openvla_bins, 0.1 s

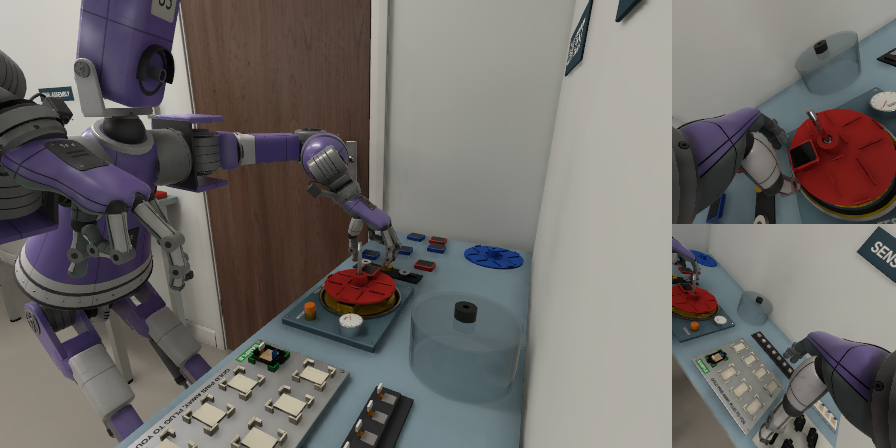R -217 48 372, 1 95 32, 99 3 -14, 96, tips 15 -12 123, 24 105 124, 6 106 125, -10 40 67. L 77 75 784, 1 95 31, -94 -10 34, 54, tips 15 -13 124, 24 -81 125, 7 -81 125, -10 -41 61. Base. Camera 1193, -2 -95 -31

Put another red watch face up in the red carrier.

128 128 128 128 128 128 255 128 128 128 128 128 128 128 128 128 128 128 128 133 123 143 128 106 121 146 128 128 128 128 128 128 128 128 128 128 128 128 128 128 128
